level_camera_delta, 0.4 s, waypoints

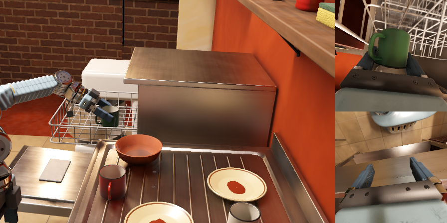R -328 587 658, 0 100 0, 1 0 100, 94. L -192 615 1384, 85 53 -1, 1 0 100, 73. Camera 1529, 2 39 92, 100 -5 0

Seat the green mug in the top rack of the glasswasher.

R500500500500500500500 L497534499500500500491
